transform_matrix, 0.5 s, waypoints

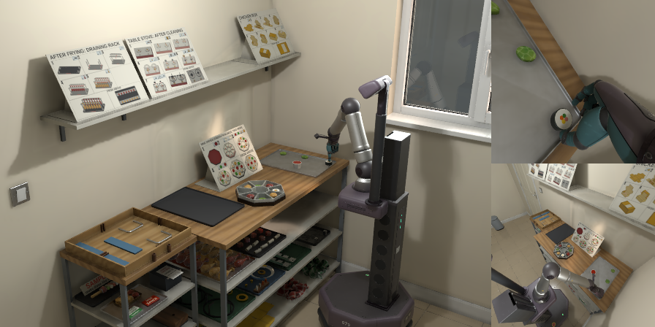R 452 -334 49, 0 0 -100, 49 -87 0, 34, tips 15 13 124, 15 81 125, 7 43 74, -10 40 66, -21 39 60. Base. Camera -1119 2803 1406, 53 -76 -37, -82 -57 0
matrix: 0.872 0.490 -0.003 0.452 0.490 -0.872 0.001 -0.334 -0.002 -0.002 -1.000 0.049; gripper: 0.034; thumb: 0.015 0.013 0.124; index: 0.015 0.081 0.125; middle: 0.007 0.043 0.074; ring: -0.010 0.040 0.066; little: -0.021 0.039 0.060
base: 0.000 0.000 0.000

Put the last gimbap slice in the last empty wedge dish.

matrix: 0.871 0.491 0.002 0.452 0.491 -0.871 -0.005 -0.332 -0.001 0.005 -1.000 0.027; gripper: 0.035; ring: -0.010 0.040 0.065
